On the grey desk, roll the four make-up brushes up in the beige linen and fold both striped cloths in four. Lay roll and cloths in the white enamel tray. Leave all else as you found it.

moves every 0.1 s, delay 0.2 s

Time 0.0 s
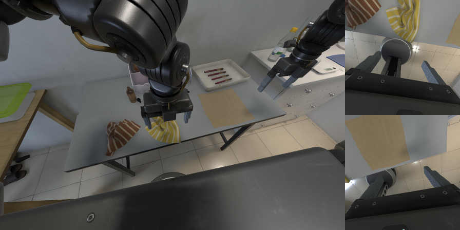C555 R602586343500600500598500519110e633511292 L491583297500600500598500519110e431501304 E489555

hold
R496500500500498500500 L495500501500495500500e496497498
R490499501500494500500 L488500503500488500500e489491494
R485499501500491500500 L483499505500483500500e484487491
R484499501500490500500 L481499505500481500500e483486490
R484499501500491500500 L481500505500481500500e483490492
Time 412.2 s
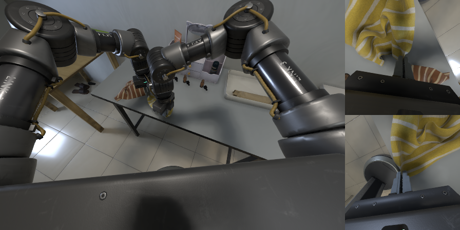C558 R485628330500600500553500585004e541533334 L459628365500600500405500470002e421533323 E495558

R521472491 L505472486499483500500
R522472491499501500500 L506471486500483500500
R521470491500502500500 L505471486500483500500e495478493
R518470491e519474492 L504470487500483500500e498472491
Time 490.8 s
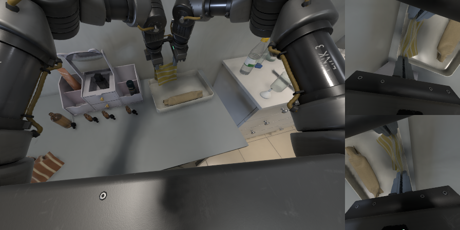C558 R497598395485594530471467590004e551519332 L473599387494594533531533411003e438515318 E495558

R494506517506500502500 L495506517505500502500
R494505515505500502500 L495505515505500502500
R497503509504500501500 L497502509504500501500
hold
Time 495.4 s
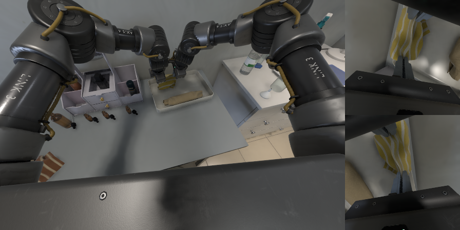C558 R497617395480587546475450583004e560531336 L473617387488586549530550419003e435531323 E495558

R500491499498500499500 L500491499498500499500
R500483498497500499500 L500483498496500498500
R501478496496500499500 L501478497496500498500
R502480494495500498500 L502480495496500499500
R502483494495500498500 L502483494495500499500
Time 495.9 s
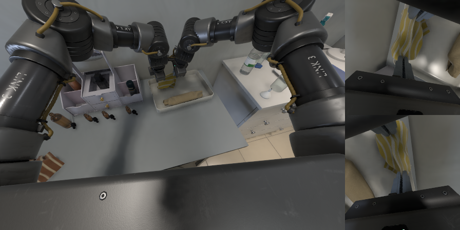C558 R497614394481588544475452584004e560529335 L473614386489588547530547417003e434529322 E495558

R502485494495499498500 L503486493495500499500
R503488491494499498500 L503488490494501498500
R504489487494500498500 L504489486493501498500
R506490480493500498500 L506489481493500498500e497488496
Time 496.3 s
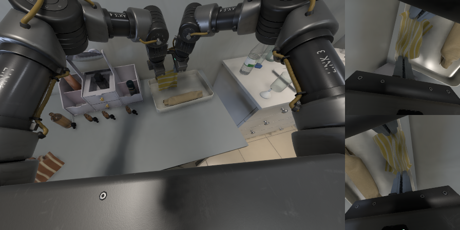C558 R498607392483591538473459587004e559524334 L474607384491591541531541414003e434524322 E495558

R508491476493500497500 L508491477493500498500e498488496
R509492474493499497500 L509492474493500498500e497490497
R509494472493499498500 L509493472493500498500e497488496
R509495473492500498500 L508496473493500497500e497486495
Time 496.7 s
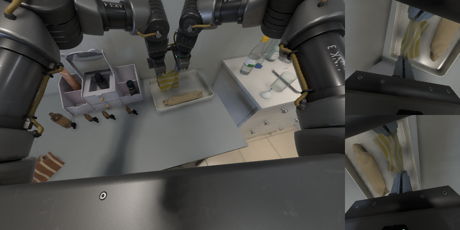C558 R500603385485594529472468590004e560520333 L476603377494594532532532411003e433520320 E495558

R508497474492500498500 L508498474493501498500
R508499476494500498500 L508499476493501498500
R507501478495499498500e507494497 L507501478495500498500
R507502479496500498500 L507502479496500499500
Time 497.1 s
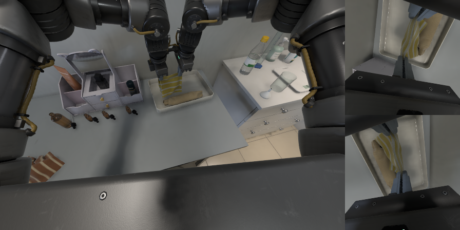C558 R504601374488597520471478593004e564516332 L480601366498597524532523408003e432515319 E495558

R507503479496500499500 L507503478496500499500
R507504479496500499500 L507504479496500499500
R506504482496500499500 L506505482496500499500
R504505486496499499500 L504505487496501499500
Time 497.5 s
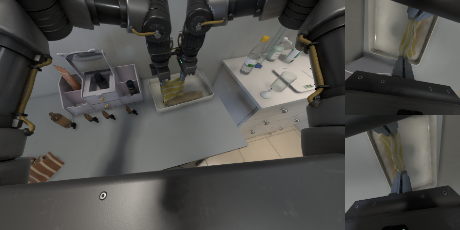C558 R507601365490598514470483594004e567515331 L483601357500598517532517407003e431515319 E495558

R503505491496500499500 L502505491496501499500
R501506495 L501506495
R500507498499500499500 L501507498
R500509500 L500508500
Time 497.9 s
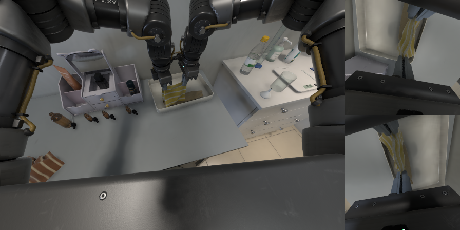C558 R509603359491599509469489594004e569515331 L485603352501599512532511406003e430517319 E495558

R500509500 L500509500
R500509500 L500509500
R500508500 L500509500
R499507502501500500500 L499507502
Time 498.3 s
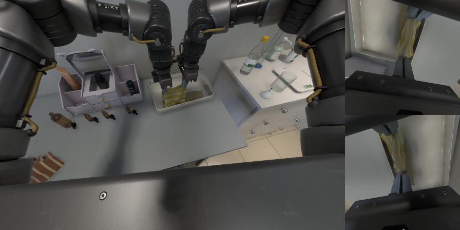C558 R509606359492599508469490595004e568518332 L485606351501599511532510406003e431519320 E495558

R498506504 L499506504501500500500
R497506507501500501500 L498505508e501500500
R497505510501500501500 L497505510501500500500
R497505513 L496504512501500500500
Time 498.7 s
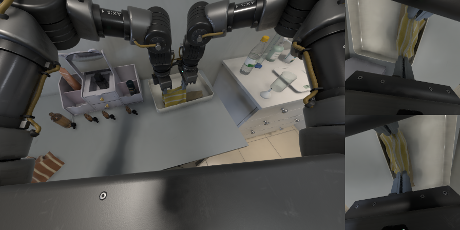C558 R508610360492599509469489594004e568520332 L485609352501599512532511406003e431521321 E495558

R496504514502500500500 L496505513502500500500
R495505514 L495505514
R495505513 L495506514
R496506512501500501500 L495506513501499501500
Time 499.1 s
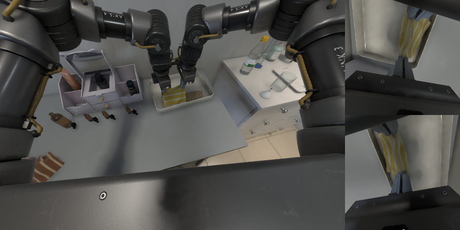C558 R507612365491599510469488594004e566522333 L483612357501599514532512406003e431522321 E495558

R496506512502500501500 L496506512502500501500
R496507511e493503501 L497506511502500501500
R496507511502500500500 L496507511502500500500
R496507511502500500500 L496508511
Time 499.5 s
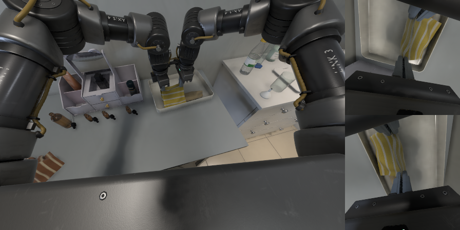C558 R505614370490599512469486594004e563524334 L481614362500599515532514406003e432524322 E495558

R496508512 L496508511502500500500
R497509512501501501500 L496508512
R497509512502500501500 L496509512502500501500
R496509511 L496509512
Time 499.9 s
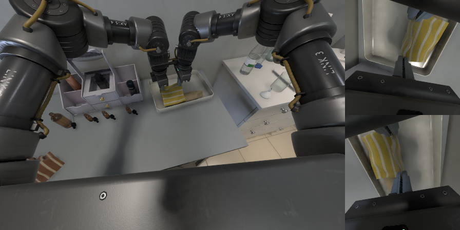C558 R504617374490599514469484594004e560526335 L480617367500598517532516407003e433527322 E495558

R496509511502500500500 L497509510
R497506507 L498505507501500500500
hold
hold
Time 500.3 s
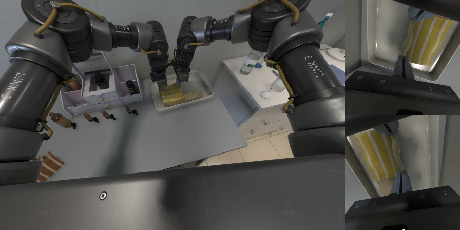C558 R502621379489598516470481593004e557530335 L478621371499598519532518407003e434530323 E495558

hold
hold
hold
R498503505 L498504505
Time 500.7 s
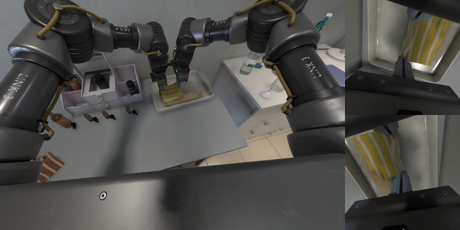C558 R502622380489598517470481593004e556530336 L478621372499598520532519407003e434531323 E495558

R497507510 L496508509
R496510512 L496510512
R496510512501500501500 L496509513501500500500
R496508511 L496508512
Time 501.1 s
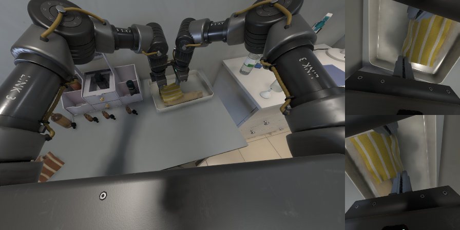C558 R501623382489598517470481593004e554532336 L477623374499598520532519407003e434532324 E495558

R496507511 L496508511
R496507511 L497507510501500501500
R496508511501500500500 L497507511
R497508510 L497507511
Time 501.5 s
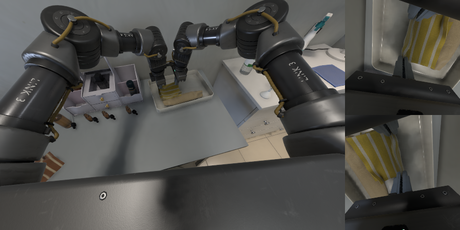C558 R500626386488598517470480593004e551536336 L476627379499598520532520407003e436536324 E495558

R497507510 L496507510
R497506510 L497507510
R496506510 L497507510
R497507510 L497506509
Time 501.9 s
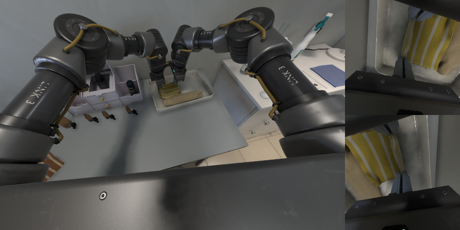C558 R498630391488598518470479593004e546539336 L474629383498598521532521407003e439539324 E495558

R497507509 L497506509
R497506509 L497505509
R497505508 L497505508
R498503505 L498503505
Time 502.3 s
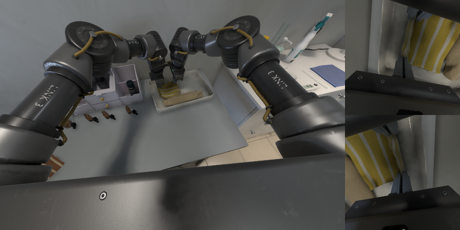C558 R497632395488598518470479593004e541543335 L473632387498598521532520407003e442543324 E495558

R499501502
hold
hold
hold
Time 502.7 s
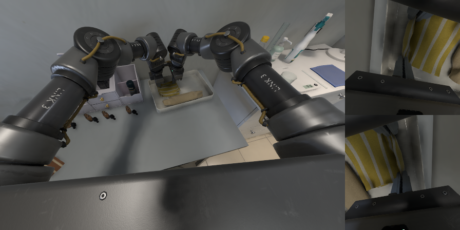C558 R496634397488598518470479593004e538546335 L472634389498598521532521407003e444545324 E495558

R500500501500500500510 L500501501501500500510
R500500501500500500514 L500502501501500500514
R499501501501500500500 L499501501
R499501502501500500510 L499500502500500500510
R499500502 L499500502501499500500
